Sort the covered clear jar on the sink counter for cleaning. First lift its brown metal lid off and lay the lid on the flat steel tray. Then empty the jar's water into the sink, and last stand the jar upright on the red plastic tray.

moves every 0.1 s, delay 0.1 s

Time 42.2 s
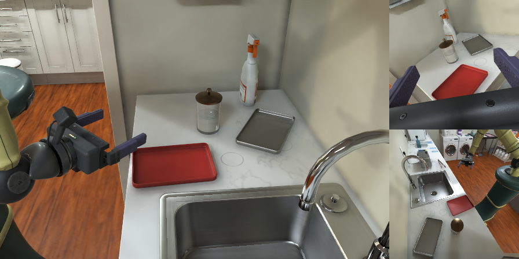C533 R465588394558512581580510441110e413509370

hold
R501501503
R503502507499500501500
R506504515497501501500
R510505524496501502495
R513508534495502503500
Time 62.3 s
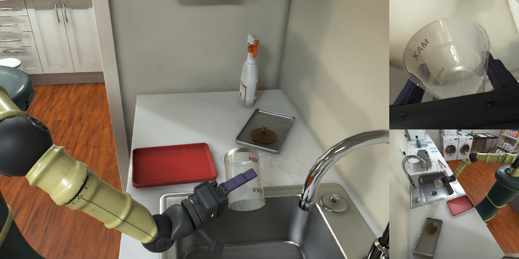C533 R533625393587479546499590543077e429580364

R499499502498500500500
R499499503496500500500
R499500504492500500500
R499501506488500500500
R499500508484500500500
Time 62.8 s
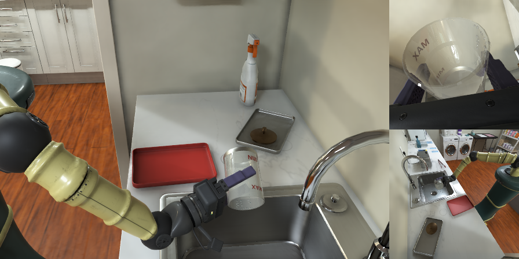C533 R533625395587484547499594535077e429578364

R498499509482500499500
R498500509481500499500
R498501509481500499500
R498501509482499499500
R498501508482499500500
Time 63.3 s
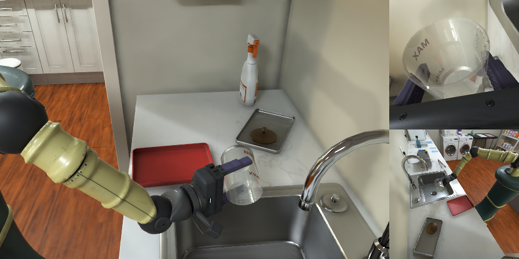C533 R532625399587498550500600504077e430568363

R498501508481500500500
R498500508481500499500e505478506
R496500510482499499500e505478507
R494501511482498499500e504481506
R489501514483496499500e503481506
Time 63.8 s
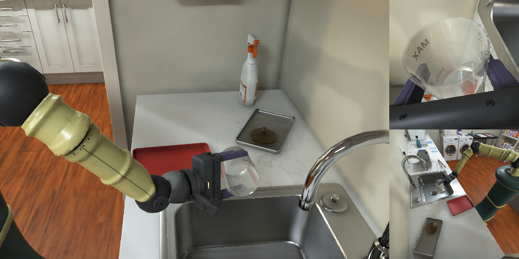C533 R531626404586516548501594466077e432557366

R485500517483494498500e503480507
R481500520483493498500e503479508
R480502522483492498500e504479510
R480503524484491497500
R479501523484491497500
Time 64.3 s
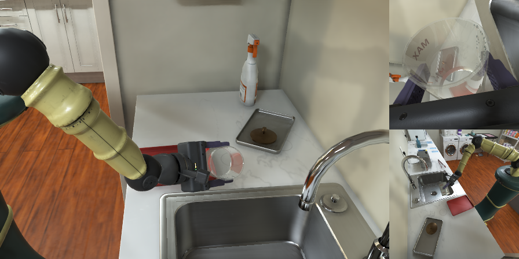C533 R521628414581530551511577438077e433546370

R478501522484491496500
R479501522484491496500
R479502522484492495500
R479501522484492495500
R479501521485491494500
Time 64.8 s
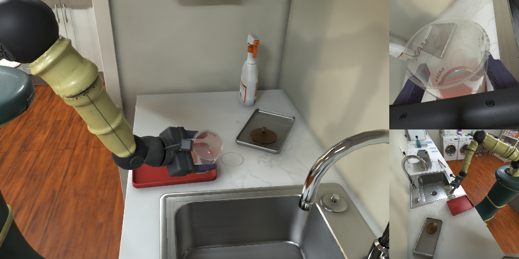C533 R510629427575540552528553420077e436536378

R479500521485491494500
R479501521485492493500
R479501521485492493500
R480501521486491492500
R480501521486491492500
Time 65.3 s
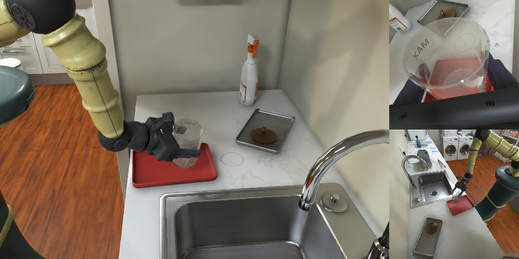C533 R499629438572546552546524415077e441528389

R481503520487493492500
R483507518489494493500
R486513515493495495500
R489518511496497497500
R492519508
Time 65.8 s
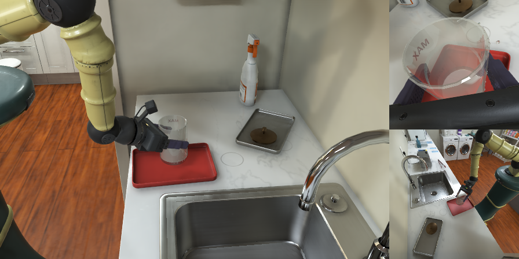C533 R490634448572547551558501418077e446529401

R494517506
R496513503
R498509501
R501505499
R500502499
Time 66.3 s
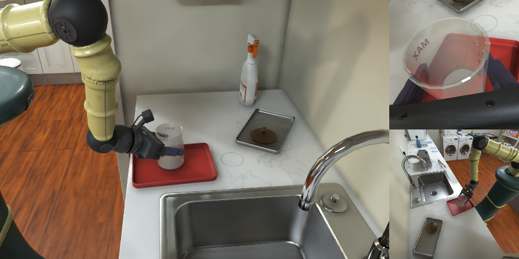C533 R487642451572547552558500419077e450538403

hold
R499500500
R500500500
hold
R499499501
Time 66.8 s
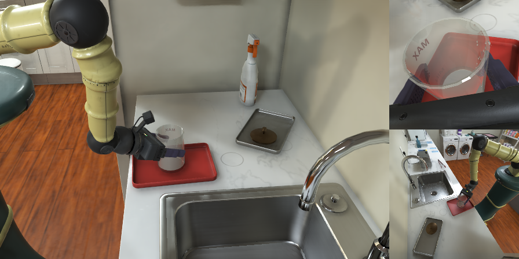C533 R488642450572547551558500419077e450539403

R499500501
R500501500499500500533
hold
hold
hold
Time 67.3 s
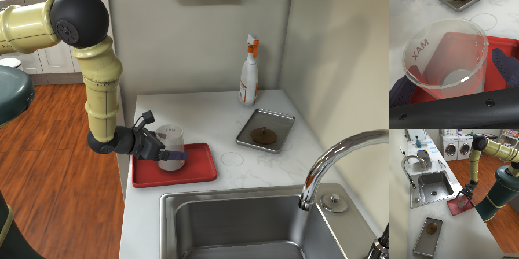C533 R488643450572547551558500419110e450539403

R499500500
R497498498
R493494496
R488488491
R483483488
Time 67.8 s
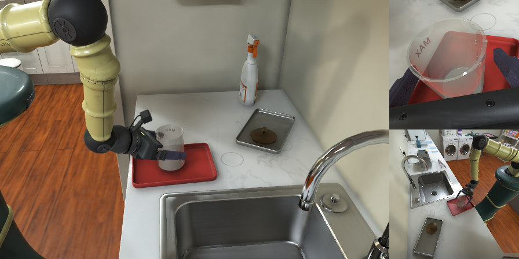C533 R485641449572547551558500419110e449538402

R481477486499500501500
R480473486498500504500
R482468488495500507500
R486466490493499510500
R490467493492499511500
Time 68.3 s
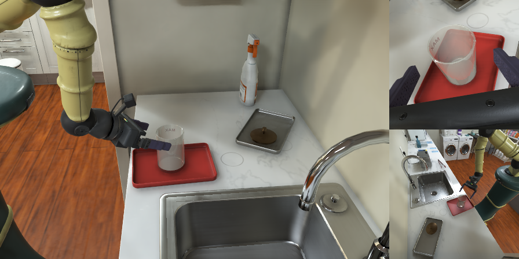C533 R475627442568555548558500419110e442520400

R492471494493500510500
R494479496494500508500
R497486497496500505500
R499493499
hold
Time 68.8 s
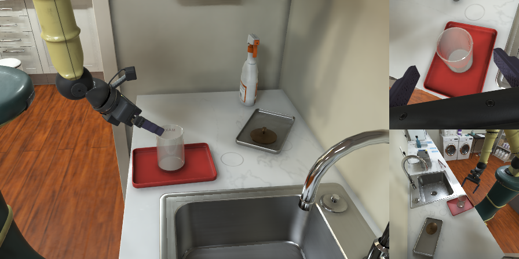C533 R472615439559569542558499419110e427497408

hold
hold
hold
hold
hold
